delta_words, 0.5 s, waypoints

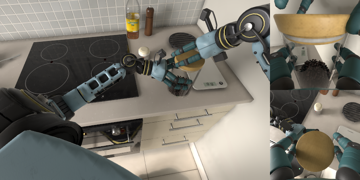R 182 331 399, -33 79 52, 84 0 54, 84, tips 19 -50 131, 19 50 131, -19 55 130, -19 -54 130. L 194 419 386, 99 12 -12, -12 0 -99, 92, tips 18 53 132, 19 -55 132, -19 -55 132, -19 53 132. Camera 1470, 0 80 59, 100 0 0

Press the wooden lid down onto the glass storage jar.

R down 8 tipaway 0 open 1t500500500i500500500m500458497r500540498 L up 4 tipaway 0 close 15t500465498i500558491m500558491r500444490
